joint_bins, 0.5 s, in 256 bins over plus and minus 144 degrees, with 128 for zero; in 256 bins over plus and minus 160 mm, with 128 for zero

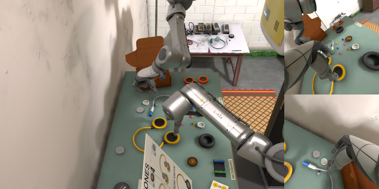R joints 63 28 -97 101 25 -83 119, 595 -21 76, 0 0 -100, 96 -27 0, 16, tips 16 28 122, 17 74 124, 7 47 77, -11 43 71. L joints 16 44 -36 119 68 -70 -39, 469 175 76, 1 0 -100, -6 100 0, 73, tips 11 -6 134, 25 -95 135, 7 -95 135, -11 -43 71. Torso joints 848. Camera 528 898 887, 7 -74 -67, -100 -3 -6

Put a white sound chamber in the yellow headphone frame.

126 126 128 124 128 128 130 42 128 128 128 128 128 128 128 128 129 128 128 128 114 135 135 138 122 134 137 179 128 128 128 128 128 128 128 128 128 128 128 128 129
